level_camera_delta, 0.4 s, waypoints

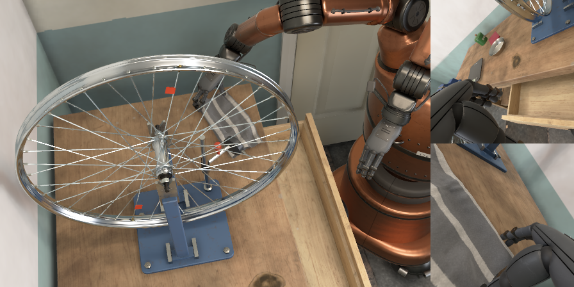R -76 1349 1047, -7 100 -4, -80 -8 -60, 81, tips 13 -11 103, 20 86 105, 5 86 105, -9 33 55. L 319 1155 713, 0 100 0, 57 0 82, 81, tips 13 10 103, 18 -89 104, 3 -89 105, -11 -90 102. Camera 2245, -4 83 55, 100 5 0

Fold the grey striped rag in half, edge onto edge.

R496501494502493499493t500509503i500495501m500496500r500500500 L500500500
